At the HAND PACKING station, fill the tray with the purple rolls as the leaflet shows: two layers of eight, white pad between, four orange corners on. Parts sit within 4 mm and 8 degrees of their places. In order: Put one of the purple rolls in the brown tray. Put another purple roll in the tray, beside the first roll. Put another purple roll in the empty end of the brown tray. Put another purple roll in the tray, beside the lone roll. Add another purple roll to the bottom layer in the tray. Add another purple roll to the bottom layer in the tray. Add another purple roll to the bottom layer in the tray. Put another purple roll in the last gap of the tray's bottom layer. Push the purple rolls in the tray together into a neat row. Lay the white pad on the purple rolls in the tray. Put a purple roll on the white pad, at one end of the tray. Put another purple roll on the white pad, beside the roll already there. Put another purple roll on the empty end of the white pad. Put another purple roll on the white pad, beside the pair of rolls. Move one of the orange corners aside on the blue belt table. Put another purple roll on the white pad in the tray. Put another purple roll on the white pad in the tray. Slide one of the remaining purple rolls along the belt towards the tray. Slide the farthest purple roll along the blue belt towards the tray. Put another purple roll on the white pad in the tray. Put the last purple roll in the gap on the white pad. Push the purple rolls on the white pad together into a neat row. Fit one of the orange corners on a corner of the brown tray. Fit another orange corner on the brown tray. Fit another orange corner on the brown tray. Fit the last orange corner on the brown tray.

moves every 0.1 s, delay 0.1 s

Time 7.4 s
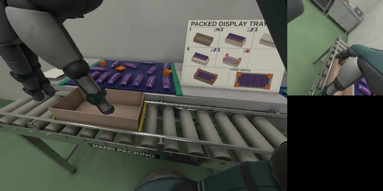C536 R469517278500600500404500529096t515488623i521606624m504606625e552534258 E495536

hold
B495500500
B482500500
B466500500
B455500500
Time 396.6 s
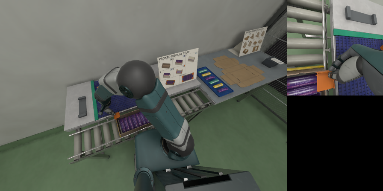C556 R439666325548586482421552533000t514540624i521554626m504552624e491543296 E493556

hold
R500500500
R500502499500499501500
R499503497501498501500
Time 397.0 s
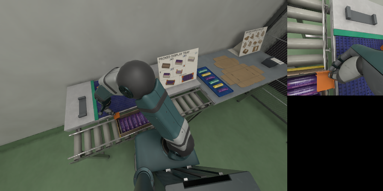C556 R439666325548586482421551533000t514540624i521554626m504552624e491543296 E493556

R499504497501497502500
R500505497501497502500
R501504498
R500504499
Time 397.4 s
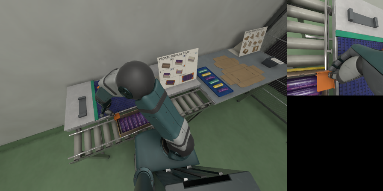C556 R438668324547587485418549531000t514540624i521554626m504552624e490543295 E493556

R501503499
R502502499
R503501499
R504501499
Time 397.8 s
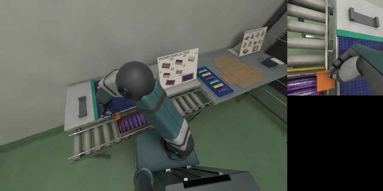C556 R439669323547587485418549531000t514540624i521554626m504552624e490543296 E493556

R502502499
R500503500
R500504500
R500505500
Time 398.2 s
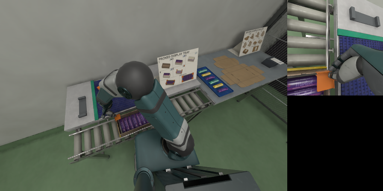C556 R439670323547587485418549531000t514540624i521554625m504553624e490544296 E493556

R500506500
R500506500
R500505500
R501505500
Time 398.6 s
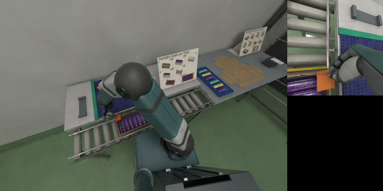C556 R439673323547587485418549531000t514540624i521554625m504552624e489545296 E493556

R501505500
R501506500
R501506500
R501505500
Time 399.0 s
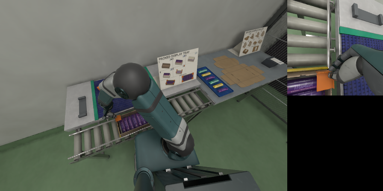C556 R439675323547587485418549531000t514539624i521553625m504552624e487546297 E493556

R501505500500500500500
R500500500
hold
R501500500
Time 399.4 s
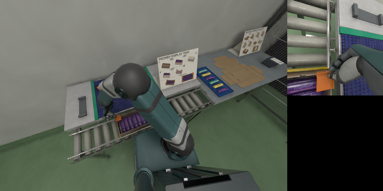C556 R439675323547587485418549531000t514539624i521553625m504552624e487546297 E493556

hold
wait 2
Rt501505499i500497499
Rt499500500i500499500m500500501
Rt500498500i500502500m500502500
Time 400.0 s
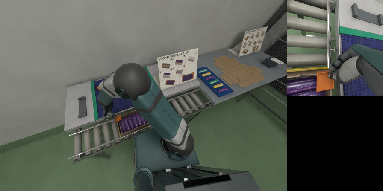C556 R439675323547587486418549531000t514539624i521553625m504552624e487546297 E493556

Rt500496500i500504500m500505500
Rt501492500i500510500m500509500
R501497500t501491500i500511500m500509501
R501484500t501495500i500507500
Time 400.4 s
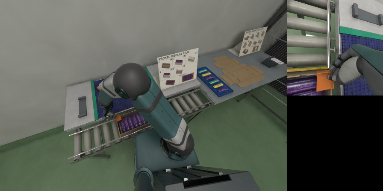C556 R439675323547587486418549531007t514535624i521557625m504556624e487546297 E493556

R500470500i500502500m500503501
R500466500
R500470500t500501500m500501500
R500482500
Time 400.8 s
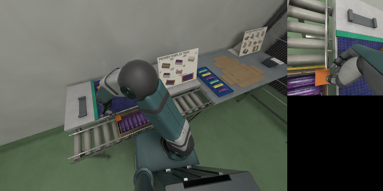C556 R439664323547587486418549531019t515529624i521564625m504563625e493541294 E493556

hold
hold
hold
B504500500
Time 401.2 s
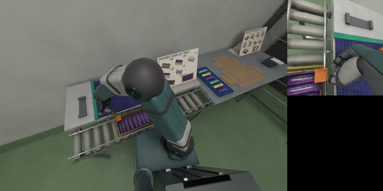C556 R440660323547587486418549531018t515530624i521564625m504563625e495539292 E493556

B516500500
B532500500
B544500500
B550500500
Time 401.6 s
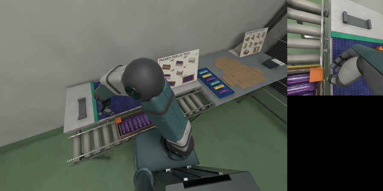C556 R440660323547587486418549531018t515530624i521564625m504563625e495539293 E493556

B549500500
B541500500
B527500500
hold
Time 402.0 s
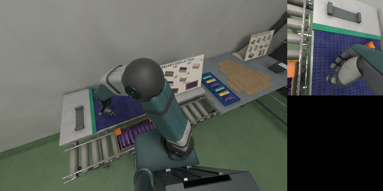C556 R440660323547587485418549531018t515530624i521564625m504563625e495539292 E493556

hold
hold
hold
hold
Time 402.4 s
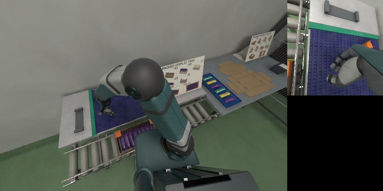C556 R439660323547587486418549531018t515530624i521564625m504563625e495539293 E493556

hold
R499500500500498500500
R492501506501490499500
R483501513502480498500
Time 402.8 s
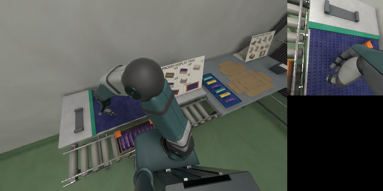C556 R439660323547587486418549530018t515530624i521564625m504563625e495539293 E493556

R474501519502468496500
R468502524503458495500
R464503528503453495500
R464503529502452495500
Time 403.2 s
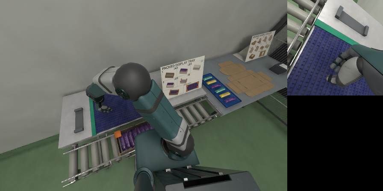C556 R429660332552584512416553493018t515530624i521564625m504563625e487546297 E493556

R465503529502452496500
R465503530502451496500
R466503531501451496500
R467503532500453497500
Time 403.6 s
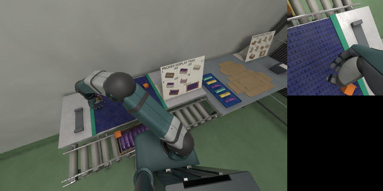C556 R413661346535580548445559441018t515530624i521564625m504563625e475560303 E493556

R468502531500455497500
R470503529500459498500
R479508520500471499500
R489512511500485500500
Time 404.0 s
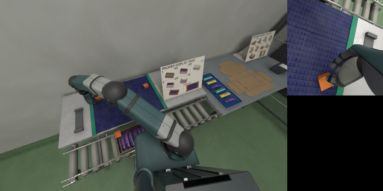C556 R398663360502580560498560420018t515530624i521563625m504563625e467577309 E493556

R496508505500494500500
hold
hold
hold
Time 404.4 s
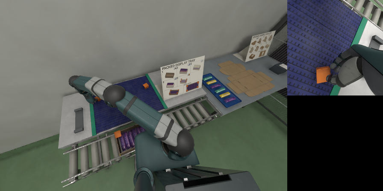C556 R394666363494580559509560420018t515530624i521563625m504563625e465584311 E493556

hold
R500512500
R499523500
R499524500
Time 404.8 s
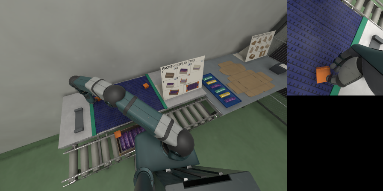C556 R394668363494580560509560421018t515530624i521563625m504563625e465585311 E493556

R500518500
R501510499
hold
R500500500
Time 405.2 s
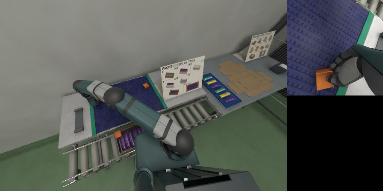C556 R394676363494580560509560420018t515530624i521563625m504563625e464589311 E493556

hold
Rt500505500i500495500m500496500
hold
R500500501t500505500i500495500m500496500
Rt501500500i500497500m500495500
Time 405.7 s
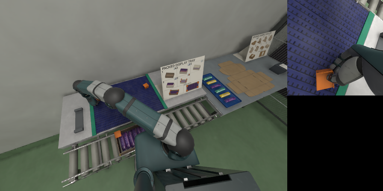C556 R394676363494580560509560421011t515533625i521560626m504560625e464589311 E493556

Ri500500499
Rm500495500
Ri500501500m500495500
Ri500502501m500495500
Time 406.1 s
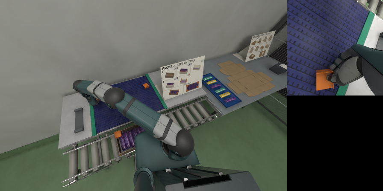C556 R394676363494580560509560421009t515533625i521559625m504555625e464589311 E493556

Rt500504499i500501500m500501500
Rt500508498i500497499m500501499
hold
Rt501507498m500499499
Ri500497499
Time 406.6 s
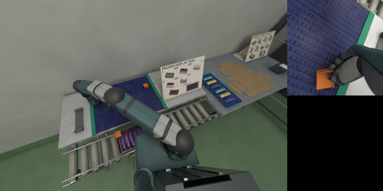C556 R394676363494580560509560421005t515536624i521559625m504553624e464589311 E493556

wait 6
R500500500
R500498500
R500497500
R500494500
R501483500t500502500
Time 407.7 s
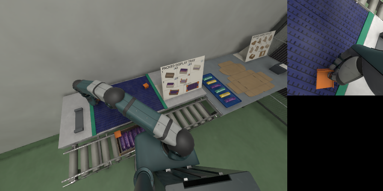C556 R394676363494580560509560421002t516538623i521558624m504553624e464589311 E493556

R503474496t500502500i500498500m500499500
R511473481500504500500t500503499i499497499m500498499
R520478464500508500500t500503499
R527487453500509500500t500502500m500498500
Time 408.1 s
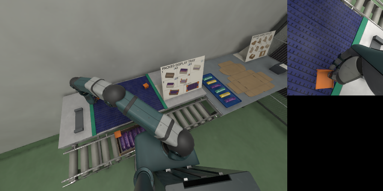C556 R396667360495580560507560420000t516539623i521557625m504552624e466579309 E493556

R531495447500510500500t500503500
R532498446500511500500t500504499i500497500
R532498445500510499500t500505498i500497499m501498499
R532498445499509499500t500506498i500496499
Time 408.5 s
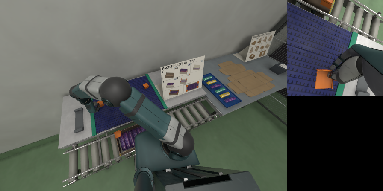C556 R409663338503580561494561421000t516540624i520556624m504551625e474558297 E493556

R532498445500509499500
R532498446500509499500t499506498i500496499m500496498
R532499446500508499500
R532499446500506499500
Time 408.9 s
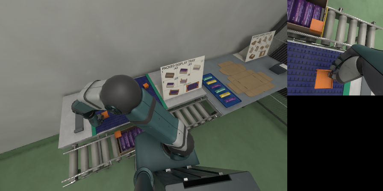C556 R423662314511580559484560422000t516540623i521556624m504552625e483546286 E493556

R532498446500505499500
R532498445500504499500
R532498445500504499500
R531499446
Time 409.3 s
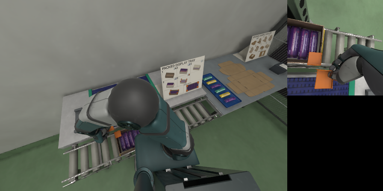C556 R437662290516580558478560423000t516540623i521555624m504551624e492538275 E493556

R531499446500501500500
R531500448500500500500
R528503454500499500500
R517512471
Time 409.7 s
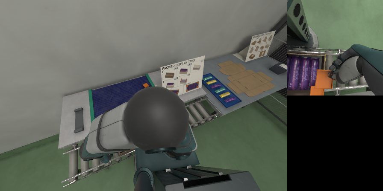C556 R451661266517580558477560423000t516540623i521555624m504551624e501533266 E493556

R505519489
R499514498500500499500
R499505499t499503499i500498499
hold
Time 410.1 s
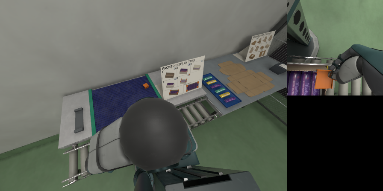C556 R456667259517580558478560423000t516540623i521555624m504551624e499534262 E493556

hold
Ri500499500
hold
R501501500500498501500
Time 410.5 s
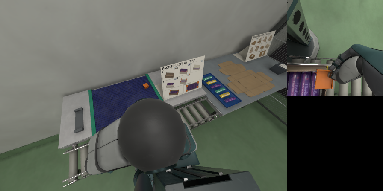C556 R456667258517580558478560423000t516540624i521555624m504551624e498535262 E493556

R503502499499495503500
R504504499499492505500
R504504499499492505500
R503504499499495503500
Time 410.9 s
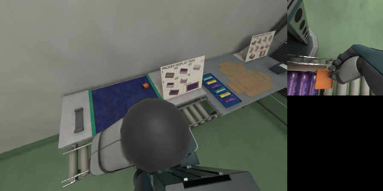C556 R456668258509581558481559421000t516540624i521556625m504551624e500534262 E493556

R501504500
R501503502500500500500
R501502503500501500500
R501502503
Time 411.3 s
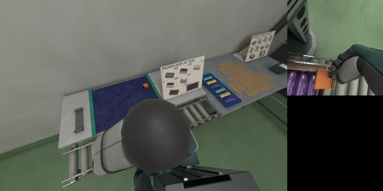C556 R457670258505581558482558420000t516540624i521556625m504551624e500534261 E493556

R501501503500501500500
R501502502
R501503501
R500504500
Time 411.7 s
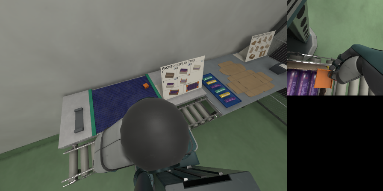C556 R457670259505581558481558421000t516540624i521556625m504551624e499534262 E493556

R500505500t498505498i500497499m500496498
R500506501t498506498
R500506501t498504499i500499499
R500506501i500499500
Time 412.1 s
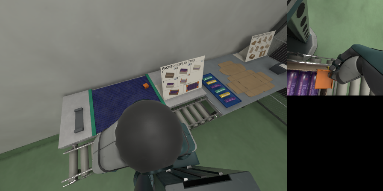C556 R457673259505581558481558421000t515540624i521555624m504551624e497535261 E493556

R500505501
R500505501
R500506501
R500506501500501500500
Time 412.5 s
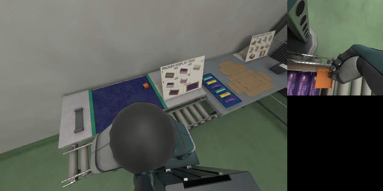C556 R457675259505581558481558421000t515539624i521555625m504550624e495536261 E493556

R500506502m501498500
R500500500500500500500m501499500
Rt501508498i500499500m500501501
hold
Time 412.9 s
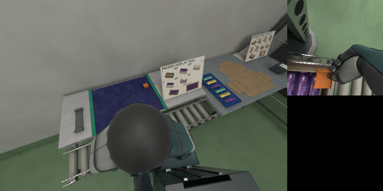C556 R456675260506581558481558421000t515537624i521555625m504549624e494537261 E493556

R501501501t500507498m500499500
hold
hold
R500500500
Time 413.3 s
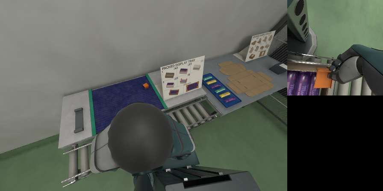C556 R456675260505581558481558421000t515538624i521555625m504550624e494537261 E493556

hold
hold
Ri499497499m500498499
R500500500
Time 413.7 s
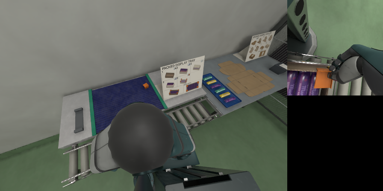C556 R456675260506581558481558421000t515538624i521555625m504550625e494537261 E493556

hold
hold
hold
Rt500507498i500496498m500497498
Rt500504499i500498499m500498499
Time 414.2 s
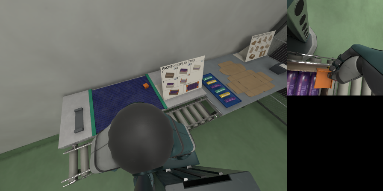C556 R456675260506581558481558421000t515538624i521555625m504550625e494537261 E493556

R501501501t500499500i500501500m500500501
R501502501t500498500i500503500m500503500
Rt500496500i500505500m500505500
Rt500492499i500509500m500515501
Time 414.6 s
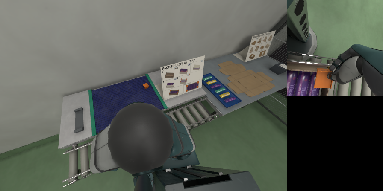C556 R457675260506581558481558421002t515536625i521556625m504551625e494537261 E493556

R501500500t500491500i500506501m500512501
R501492500t500492500
R500480500t500499501
R501474507500509499500t500502500
